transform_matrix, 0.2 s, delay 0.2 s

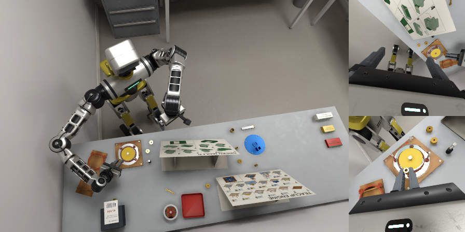R 373 -327 83, -35 62 -70, 87 49 0, 12. L 449 18 363, 0 0 -100, 0 -100 0, 110. Base. Camera 717 -204 1329, -27 24 -93, 63 78 2
right matrix: -0.341 0.872 -0.350 0.373 0.611 0.489 0.623 -0.327 0.715 -0.002 -0.700 0.083; gripper: 0.012
left matrix: 1.000 0.000 0.000 0.449 0.000 -1.000 0.000 0.018 0.000 0.000 -1.000 0.363; gripper: 0.110
base: 0.000 0.000 0.000

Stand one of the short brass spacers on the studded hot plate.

right matrix: -0.341 0.873 -0.349 0.373 0.612 0.488 0.622 -0.327 0.714 -0.001 -0.701 0.072; gripper: 0.000
